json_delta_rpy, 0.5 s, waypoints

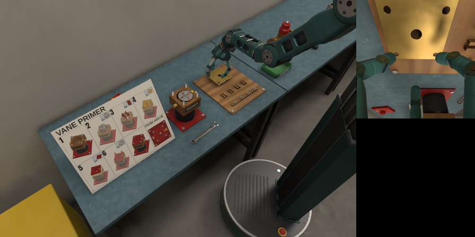R 419 -365 64, 19 23 -95, -37 92 15, 72, tips 0 -44 152, 38 22 152, -38 22 153. Base. Camera 395 659 950, 14 -60 -78, -98 -19 -2

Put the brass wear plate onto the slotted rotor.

{"arm": {"position": {"x": -0.9, "y": 0.7, "z": -2.2}, "rotation": {"roll": 0.0, "pitch": 0.1, "yaw": -0.1}, "grip": 0.52, "thumb": {"thumb_x": 0.0, "thumb_y": -11.0, "thumb_z": 0.0}, "index": {"index_x": 7.0, "index_y": 4.0, "index_z": 0.0}, "middle": {"middle_x": 5.0, "middle_y": -3.0, "middle_z": 0.0}}, "base": {"forward": -0.2, "left": 0.0, "turn_left": 0.0}}
